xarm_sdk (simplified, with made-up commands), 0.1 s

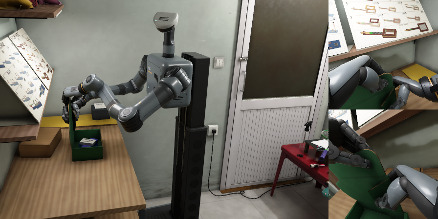R 557 -158 167, 7 84 -53, 100 -9 0, 21, tips 16 16 123, 24 53 125, 6 54 125, -14 58 121. L 550 -163 270, 9 -52 -85, -96 18 -22, 0, tips 17 -40 123, 24 -54 125, 6 -52 123, -13 -49 120. Base. Camera 639 1490 807, -34 -88 -34, -94 35 4
right.set_servo_cartesian([556.8, -157.6, 167.0, 179.6, -57.8, 85.4])
right.set_gripper_position(189)
right.move_thumb(16.4, 15.6, 123.5)
right.move_index(24.0, 52.8, 125.3)
right.move_middle(5.6, 54.0, 124.7)
right.move_ring(-13.5, 57.7, 120.7)
left.set_servo_cartesian([550.1, -162.7, 269.7, -165.7, -29.0, -107.7])
left.set_gripper_position(0)
left.move_thumb(17.3, -39.7, 123.0)
left.move_index(24.1, -53.9, 125.2)
left.move_middle(5.6, -52.0, 123.4)
left.move_ring(-12.8, -49.4, 120.5)
base.move(0.0, 0.0, 0.0)

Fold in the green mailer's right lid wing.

right.set_servo_cartesian([554.7, -158.0, 165.8, 179.7, -57.8, 85.4])
right.set_gripper_position(61)
right.move_thumb(17.4, 32.6, 121.5)
right.move_index(23.0, 46.8, 122.3)
right.move_middle(5.6, 52.0, 122.7)
right.move_ring(-12.5, 48.7, 120.7)
left.set_servo_cartesian([550.6, -163.7, 263.5, -166.2, -28.8, -107.5])
left.move_thumb(20.1, -66.7, 110.2)
left.move_index(22.1, -33.9, 115.9)
left.move_middle(5.6, -45.1, 119.6)
left.move_ring(-12.7, -45.0, 118.3)
